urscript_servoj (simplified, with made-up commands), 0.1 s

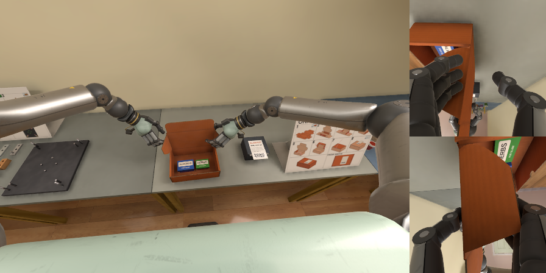R joints 78 48 -104 97 -29 21 -38, 535 -68 176, 2 76 -65, -100 2 -1, 29, tips 0 -26 145, 23 26 147, 0 20 147, -23 23 146. L joints 87 47 -106 90 -50 20 -45, 564 171 170, 0 -51 -86, 100 -2 1, 43, tips 0 31 145, 23 -30 147, 0 -30 147, -23 -30 146. Torso joints 925. Base. Head -5 54. Camera 129 -6 761, 58 -5 -81, -8 -100 0
right: servoj([1.3533, 0.8414, -1.8101, 1.6902, -0.5142, 0.3732, -0.6555])
right: rq_move(196)
right: set_thumb([0.000, -0.026, 0.145])
right: set_index([0.023, 0.026, 0.147])
right: set_middle([0.000, 0.020, 0.147])
right: set_ring([-0.023, 0.023, 0.146])
left: servoj([1.5140, 0.8226, -1.8548, 1.5677, -0.8716, 0.3489, -0.7875])
left: rq_move(167)
left: set_thumb([0.000, 0.031, 0.145])
left: set_index([0.023, -0.030, 0.147])
left: set_middle([0.000, -0.030, 0.147])
left: set_ring([-0.023, -0.030, 0.146])
set_torso([0.925])
set_base([0.000, 0.000, 0.0000])
set_head([-0.0803, 0.9478])

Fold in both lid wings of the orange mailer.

right: servoj([1.3528, 0.8223, -1.8063, 1.6755, -0.5155, 0.3738, -0.6513])
right: rq_move(204)
right: set_thumb([0.000, -0.027, 0.145])
right: set_middle([0.000, 0.015, 0.147])
right: set_ring([-0.023, 0.019, 0.146])
left: servoj([1.5150, 0.8436, -1.8566, 1.5784, -0.8729, 0.3510, -0.7975])
left: rq_move(166)
left: set_ring([-0.023, -0.031, 0.146])
set_base([0.000, 0.000, 0.0004])
